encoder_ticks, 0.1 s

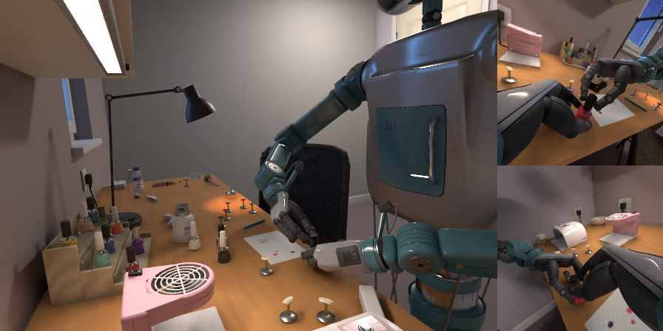R joints 53 40 -77 98 106 -32 -1, 383 -6 60, -52 59 -62, 75 67 1, 5, tips 16 32 124, 15 61 126, 6 43 74. L joints 0 24 -36 109 40 -21 44, 378 -1 20, 0 -88 -47, -100 0 0, 9, tips 16 -30 123, 17 -65 125, 6 -44 63. Torso joints 265. Camera 668 566 339, -25 -95 -17, -96 26 -5
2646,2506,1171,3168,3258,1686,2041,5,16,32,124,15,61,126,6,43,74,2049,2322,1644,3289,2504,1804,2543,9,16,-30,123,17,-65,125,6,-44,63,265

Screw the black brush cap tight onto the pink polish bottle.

2646,2505,1171,3168,3258,1686,2042,0,17,46,119,18,47,120,6,43,73,2049,2322,1644,3289,2504,1805,2543,0,19,-62,109,21,-31,109,6,-44,63,265
